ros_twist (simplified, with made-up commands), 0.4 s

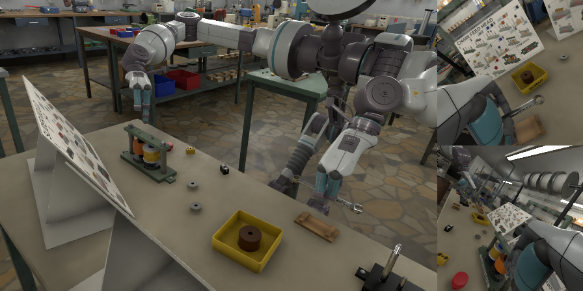R 756 -319 121, 26 37 -89, 52 73 45, 0, tips 30 55 100, 26 60 154, 8 55 93. L 679 280 97, -3 0 -100, -100 -7 3, 0, tips 24 -44 132, 27 -72 135, 9 -56 78. Base. Camera 1280 444 514, -68 -57 -47, -67 74 7

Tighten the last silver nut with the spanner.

right_twist: {linear: {x: 0.000, y: 0.001, z: 0.001}, angular: {x: 0.00, y: 0.00, z: 0.00}}
right_gripper: {position: 0.000}
right_thumb: {thumb_x: 0.000, thumb_y: 0.000, thumb_z: 0.000}
right_index: {index_x: 0.000, index_y: 0.000, index_z: 0.000}
right_middle: {middle_x: 0.000, middle_y: 0.000, middle_z: 0.000}
left_twist: {linear: {x: 0.021, y: -0.140, z: 0.148}, angular: {x: -0.02, y: 0.00, z: -0.20}}
left_gripper: {position: 0.000}
left_thumb: {thumb_x: 0.000, thumb_y: 0.000, thumb_z: 0.000}
left_index: {index_x: 0.000, index_y: 0.000, index_z: 0.000}
left_middle: {middle_x: 0.000, middle_y: 0.000, middle_z: 0.000}
cmd_vel: {linear: {x: 0.000, y: 0.000}, angular: {z: 0.000}}
